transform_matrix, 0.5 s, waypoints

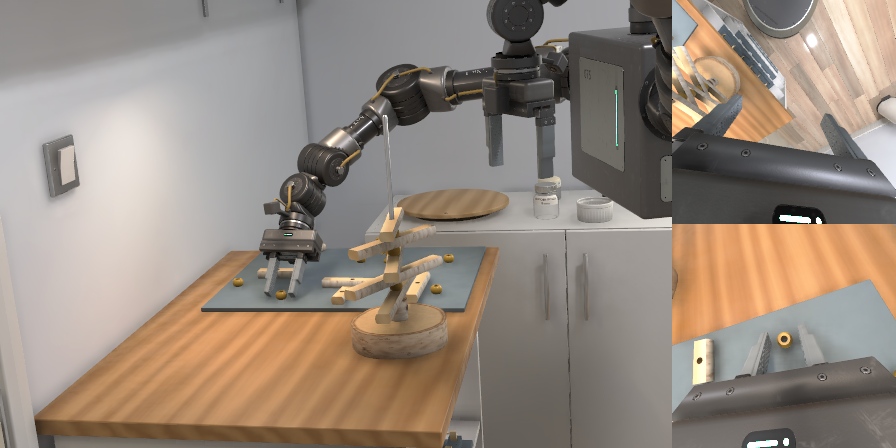R 693 -207 27, 30 64 -71, 91 -42 0, 39. L 341 259 322, 0 0 -100, -34 94 -1, 110. Base. Camera 702 1667 611, -6 -97 -24, -99 9 -8
right matrix: 0.296 0.906 0.301 0.693 0.642 -0.422 0.640 -0.207 0.708 0.004 -0.707 0.027; gripper: 0.039
left matrix: -0.940 -0.342 0.003 0.341 -0.342 0.940 -0.004 0.259 -0.001 -0.005 -1.000 0.322; gripper: 0.110
base: 0.000 0.000 0.000

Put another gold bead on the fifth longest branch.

right matrix: 0.289 0.911 0.296 0.693 0.644 -0.413 0.644 -0.207 0.708 0.004 -0.706 0.026; gripper: 0.000
left matrix: -0.940 -0.342 0.003 0.341 -0.342 0.940 -0.004 0.260 -0.001 -0.005 -1.000 0.322
base: 0.000 0.000 0.001
